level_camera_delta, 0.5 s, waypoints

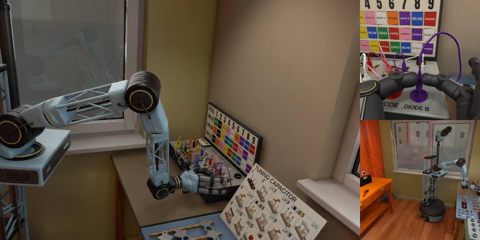R 212 750 1294, 88 0 47, 47 2 -88, 4, tips 0 -15 157, 30 98 174, 0 12 160, -30 99 174. Base. Camera 1631, 3 35 94, 100 -8 0

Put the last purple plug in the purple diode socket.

R499503500500500500496t500509495i500500500m500484490r500500500 B500500500
